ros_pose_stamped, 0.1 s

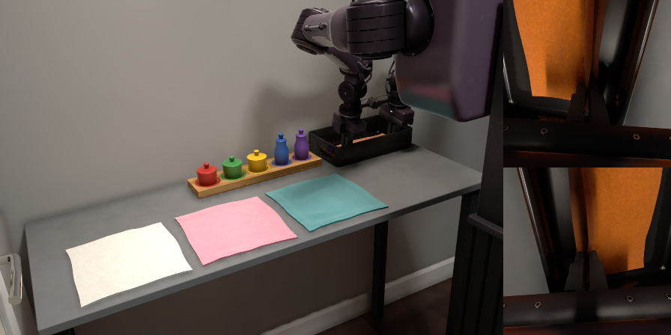R 527 -242 30, 14 0 -99, 99 -1 14, 4. L 530 -58 31, 14 -1 -99, -99 1 -14, 4. Base. Camera -655 836 646, 83 -39 -41, -45 -89 -7
right_pose: {position: {x: 0.5273, y: -0.2421, z: 0.0296}, orientation: {x: 0.708, y: 0.702, z: 0.052, w: 0.050}}
right_gripper: {position: 0.0045}
left_pose: {position: {x: 0.5305, y: -0.0580, z: 0.0308}, orientation: {x: -0.701, y: 0.710, z: -0.052, w: 0.049}}
left_gripper: {position: 0.0044}
base: {forward: 0.0000, left: 0.0000, turn_left: 0.000}

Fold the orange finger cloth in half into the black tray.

right_pose: {position: {x: 0.5277, y: -0.2428, z: 0.0296}, orientation: {x: 0.709, y: 0.702, z: 0.049, w: 0.048}}
right_gripper: {position: 0.0205}
left_pose: {position: {x: 0.5308, y: -0.0579, z: 0.0299}, orientation: {x: -0.701, y: 0.710, z: -0.051, w: 0.049}}
left_gripper: {position: 0.0204}
base: {forward: 0.0002, left: 0.0002, turn_left: 0.000}
